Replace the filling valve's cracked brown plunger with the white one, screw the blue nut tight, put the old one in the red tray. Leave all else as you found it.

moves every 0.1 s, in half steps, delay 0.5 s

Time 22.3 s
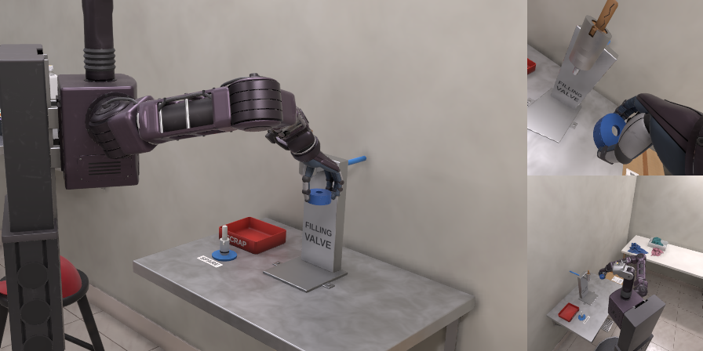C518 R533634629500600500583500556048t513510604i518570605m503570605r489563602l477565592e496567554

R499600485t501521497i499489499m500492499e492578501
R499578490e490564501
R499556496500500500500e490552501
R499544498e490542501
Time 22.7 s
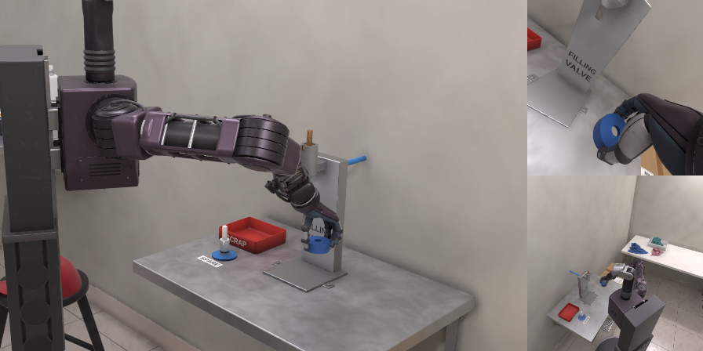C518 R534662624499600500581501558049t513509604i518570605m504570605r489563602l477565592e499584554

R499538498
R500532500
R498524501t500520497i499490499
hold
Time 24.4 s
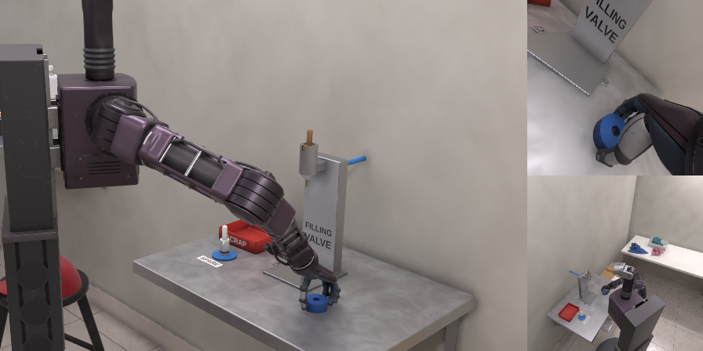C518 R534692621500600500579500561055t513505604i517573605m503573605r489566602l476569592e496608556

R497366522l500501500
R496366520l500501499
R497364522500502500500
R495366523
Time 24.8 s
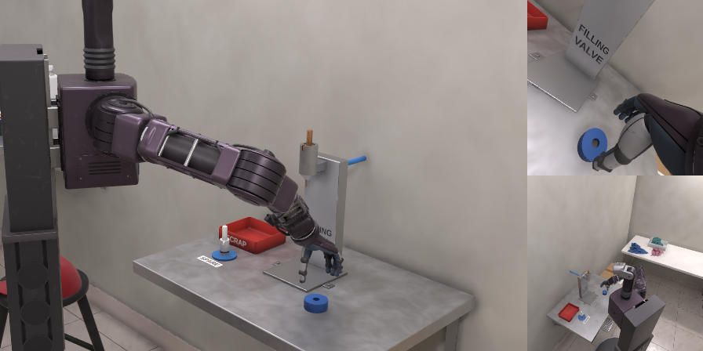C518 R534673622500600500580500561070t513498604i517580605m503580605r489580602l477579590e497598552

R495366523498502501500
R495366523
R497368528500502500500e492430520
R496374537
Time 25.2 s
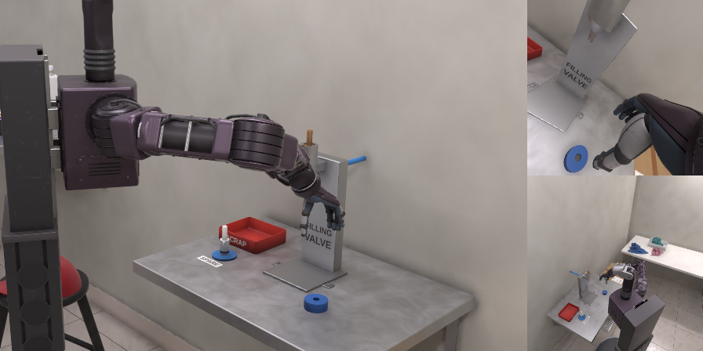C518 R533646626500600500580500560068t513499604i517580605m503580605r489580602l477579590e497582551

R494386555500502500500
R491406571
R490426575
R491446566500502500500
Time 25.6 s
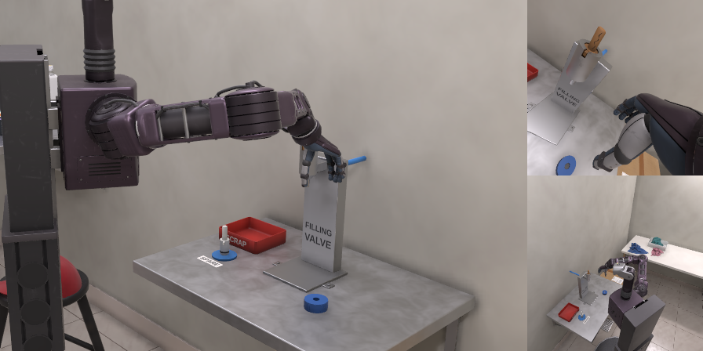C518 R533619630500600500581500559068t513499604i517580605m503580605r489580602l478578591e495568552

R494464549
R495476534
R497486516
hold
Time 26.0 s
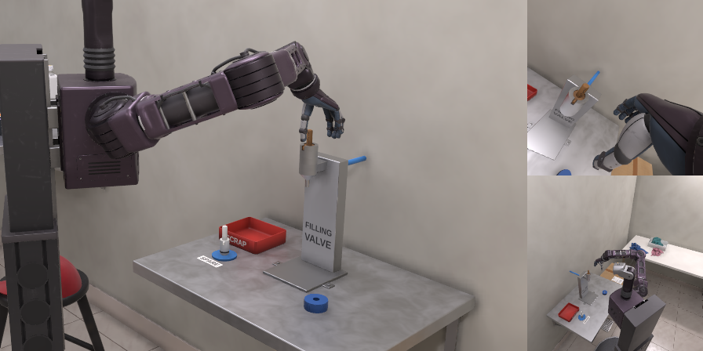C518 R532597642500600500582500558068t513499604i517580605m503580605r489580602l478578591e495555561

R498500501
hold
hold
hold
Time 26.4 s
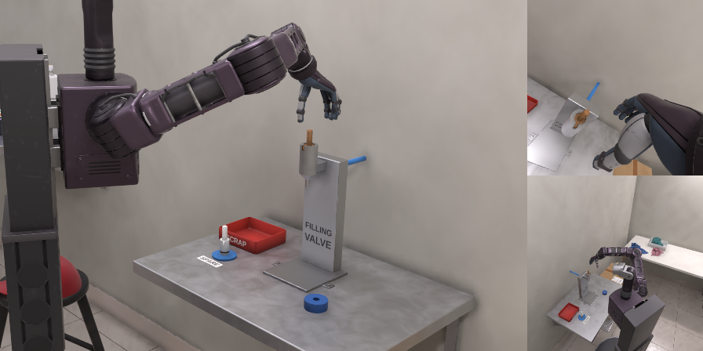C518 R531590651500600500582500557068t513499604i517580605m503580605r489580602l478578591e496550571

R496508525t500512500i500488500m500488500r501488500l499488501
R492516545e505494540
R492522556t500512500i500489500m500488500r500488500l500488500
R491526554t500511500i500488500m500488500r500488500
R493532541t500507500i500496500m500495500r500494500l500499500
R494536525t500509499i500495499m501497499r500495500l500498500
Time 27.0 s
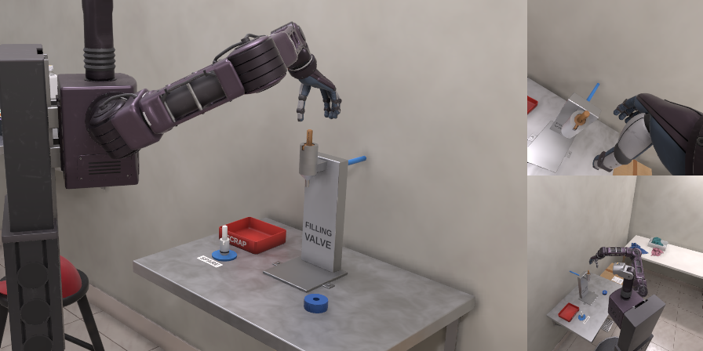C518 R531590651500600500582500557068t513499604i517580605m503580605r489580602l478578591e496550571

R496538514t500502500i500496500m500496500r500497500l500497500
R496538506t500501500i500498500m500498500
R497534503t501514497i500492499m500495499l500498500
R498528501t500502500i500499500m500498500
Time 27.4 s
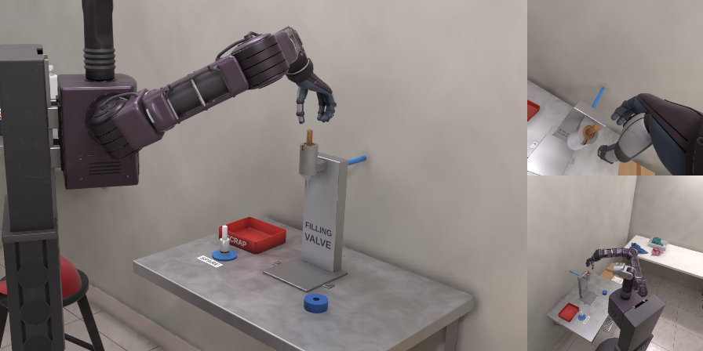C518 R529594661500600500582500557040t513512605i517565605m503566606r489565602l477564591e498550580

R498516501t501512497i500493499m500496499
Rt499494501i500503500m500500501
Ri500502500m500501500
Ri500504501
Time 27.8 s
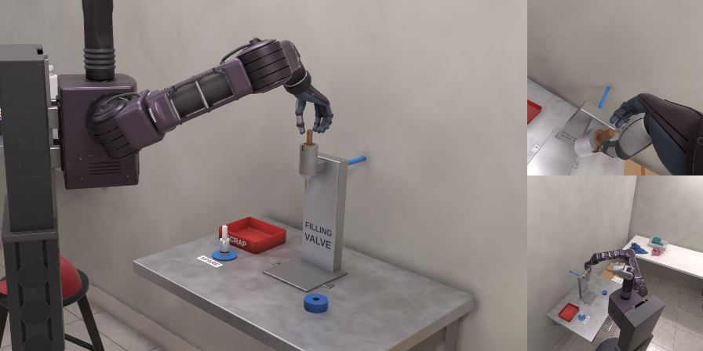C518 R529602664500600500582500557029t513518604i517560605m503560605r490560602l477562591e499553583

Rt500497501
Rt500504500i500496500m500495500r500495500l500495500
Ri500495500m500495500
Rt500505500i500495500r500495500l500495500
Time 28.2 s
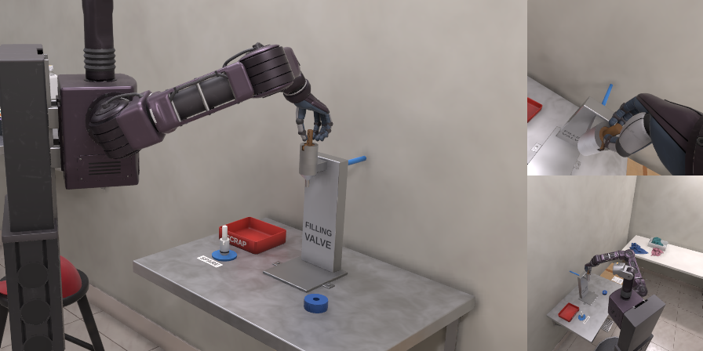C518 R529606664500600500582500557016t513527603i517555605m503557605r490559602l477561592e500555583

R497500503500498500500t500504500i500495500m500495500r500495500l500495500
Ri500495500m500495500r500495500l500495500
Rt500503500i500495500m500495500r500495500l500495500
R498498501t500504500i500495500m500495500r500495500l500495500
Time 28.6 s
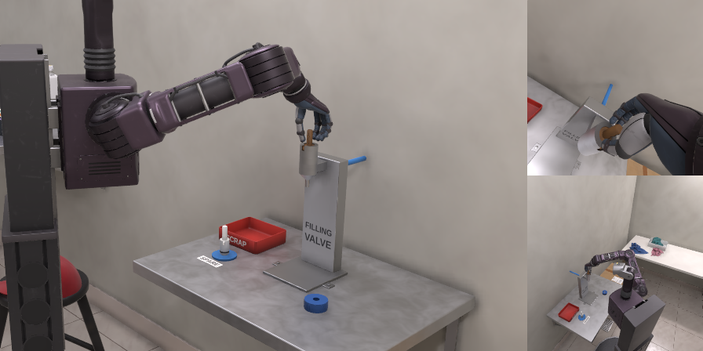C518 R529606664500600500582500557024t512521604i517558605m503558605r490558602l477560592e500555583

R498498501500498500500t500500501i500494500m500495500r500495500l500495500
Rt500502499i500498499m500500499r500495500l500495500
Rt501507498i500497499m500500499
R496492501t501513496i500496498m500499499
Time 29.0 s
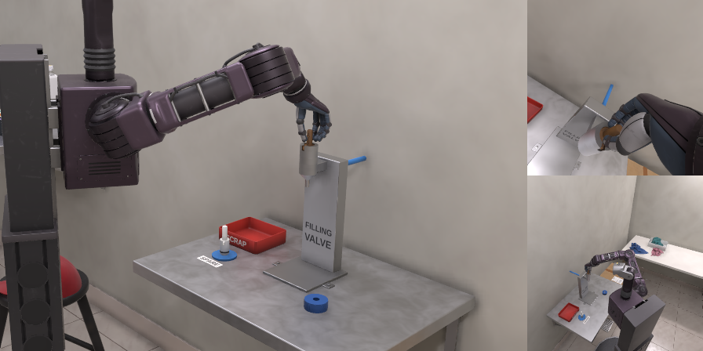C518 R529606664500600500582500558012t512526604i517551605m503551605r490551602l477553592e500555583

R496468501t501513496i500494498
R496444501t501510497m501496499r500498500l500499500
R496434501499502498500i499492497m501495498l500498500
R491434510
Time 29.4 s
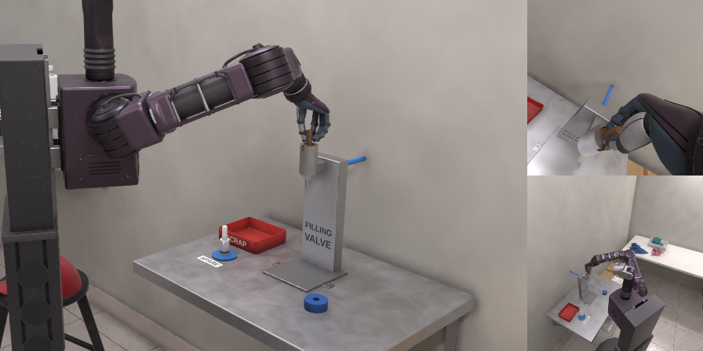C518 R529605664500600500581500558009t512526605i518547606m503547606r490545602l476547592e500555583

R476452534500496500500
R458470561500492500500e490476550
R438490589498486501500e489480572
R427510601500482500500e490490582
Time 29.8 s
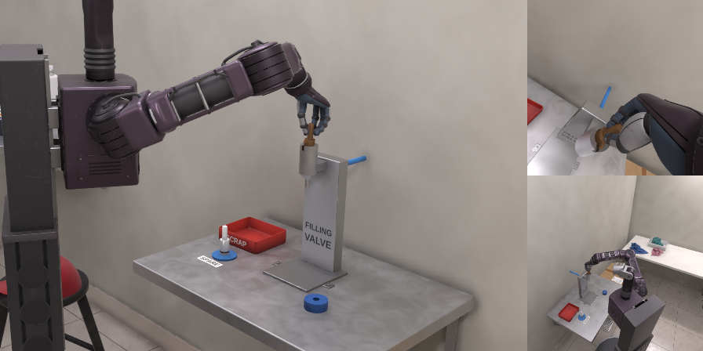C518 R529600664500600500581500558007t513529604i518548606m503549606r490543602l476545592e499553583

R427542601500480500500t501511496
R437570587500482500500
R450598570500484500500
R461616554502486499500m500495498
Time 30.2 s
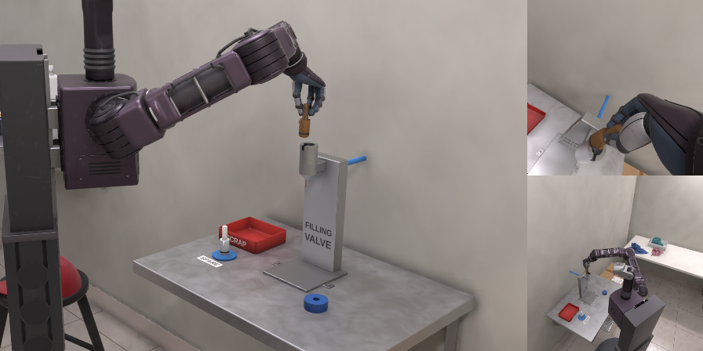C518 R525590670500600500580500560007t513529604i518548606m504548605r490542602l476543592e497548588

R468624543502488499500
R468626541502488499500
R468626541500488500500e509584552
R468624543500488500500e512616542
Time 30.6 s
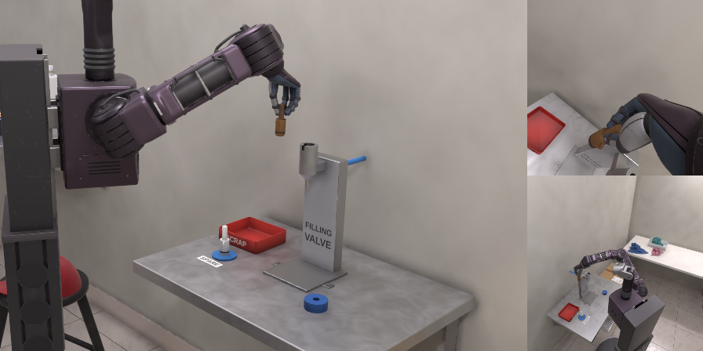C518 R511597689500600499572501570006t513529604i518548606m504548605r490542602l476543592e496549605

R470624542500490500500e509644533
R471620539502490499500
R474606534502490499500e486642520
R476586529502492499500e479634512
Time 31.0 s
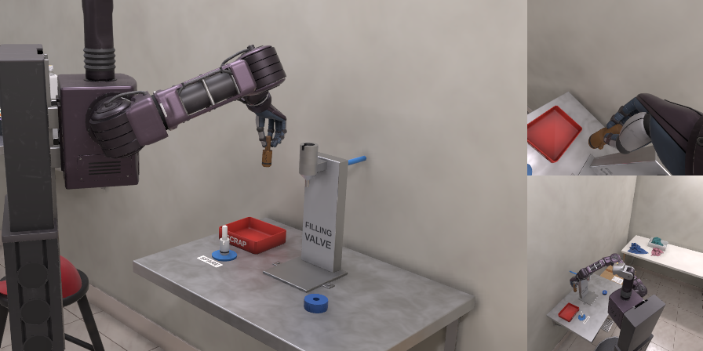C518 R504622699500600500565500576006t513529604i518548606m503548605r490542602l476543592e498561616

R483568519500496500500e475604508
R488548515499496498500e477564508
R492530509e484542503
R496516506e490526501
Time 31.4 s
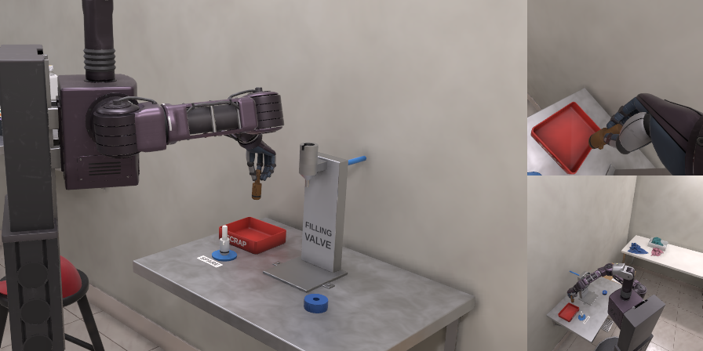C518 R498648708500600499559501581006t513529604i518548606m503548605r490542602l476543592e499586624

hold
R498500501
hold
hold
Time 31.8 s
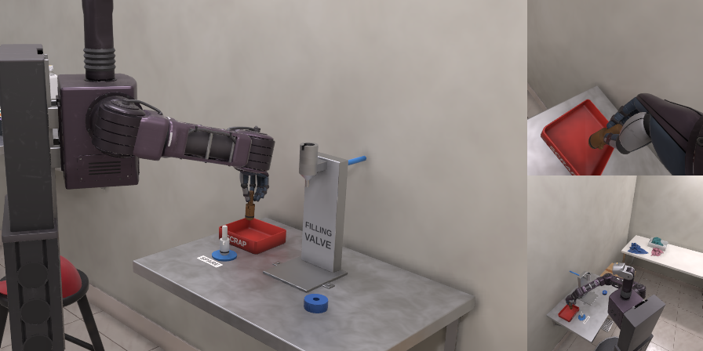C518 R494662712500600499555501584006t513529604i518548606m503548605r490542602l476543592e494607627

R499528498e489532493
R501554497e481550494
R501562497e480546496
R499550498
R497542499
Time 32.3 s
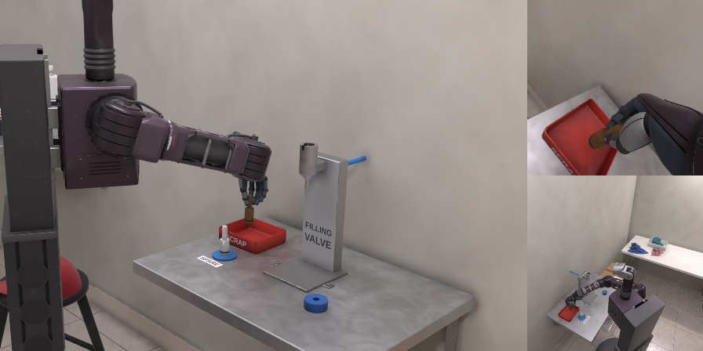C518 R494665713500600500555500584006t513529604i518548606m503548605r490542602l476543592e493611627

R499534498
R498520501
R498506501
hold
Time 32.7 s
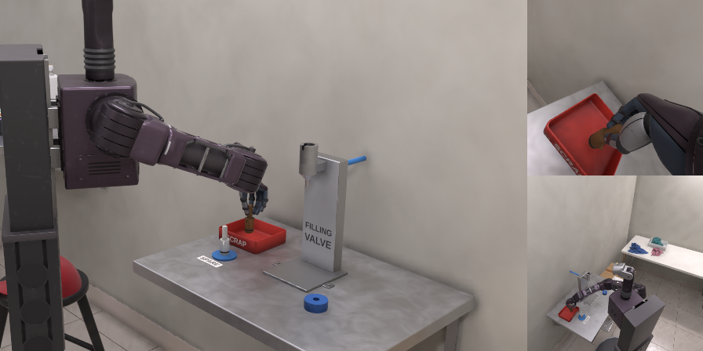C518 R494673713500600500554500584006t513529604i518548606m503548605r490542602l476543592e490618627

hold
Rt500505499i500496499m500498499
R500502500500498500500t500501500i500500501m500499500
Rt500498500i500502500m500502500r500502500l500502500
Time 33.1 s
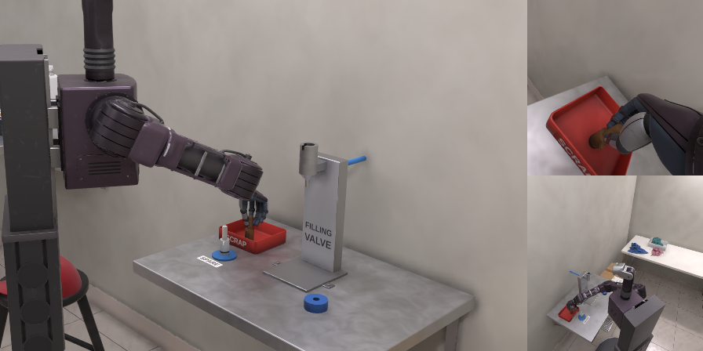C518 R494680713500600500554500584006t513529604i518548606m503548605r490542602l476543592e488621627

R500498500t500496500i500504500m500505500r500505500l500505500
R498478501t500490500i500514500m500512500r500516500l500512500
R497452499t500486500i500515499m500515500r500519500l499516501
R493438492500502500500t500491500i500510499m500510500
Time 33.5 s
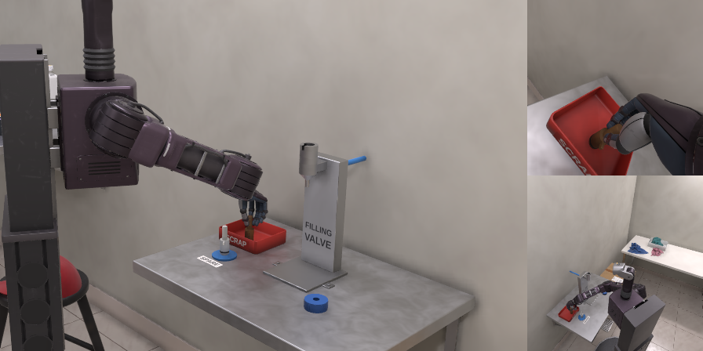C518 R494680713500600500554500584007t513528604i518548606m503548605r490542602l476543592e488621627

R486442484500504500500t500497500r500508500l500509500
R471460464500508500500l501506499
R456480445500512500500
R450492435500516500500e519500462
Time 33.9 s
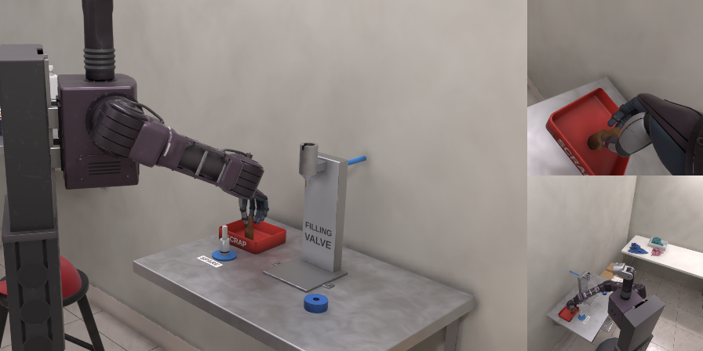C518 R494677713500600500554500584022t513522604i518556606m503556605r489551602l476551592e489620627

R450496435500516500500e520484472
R455496442498514501500e518474483
R462498452498512501500e513476489
R472498467498508501500e509478497
